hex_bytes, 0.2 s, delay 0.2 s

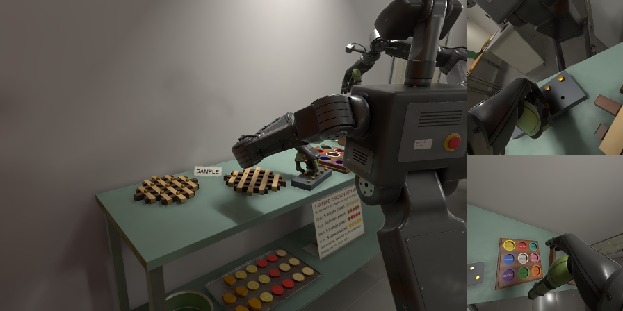R 477 156 1261, 0 100 1, -22 -1 98, 96, tips 15 -12 123, 21 106 124, 4 106 125, -13 107 122, -28 104 102. L 287 461 1127, 0 100 0, -78 -1 62, 2, tips 18 -34 106, 19 -58 108, 7 -43 71, -10 -41 63, -21 -39 57. Base. Camera 484, 0 32 95, 100 0 0

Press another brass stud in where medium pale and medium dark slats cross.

80080080080080080000080080080080080080080080080080080080080080080081680C7378008037E6FFF8008008008008008008007FF7DD8018017DF7FD7F37EC800800800
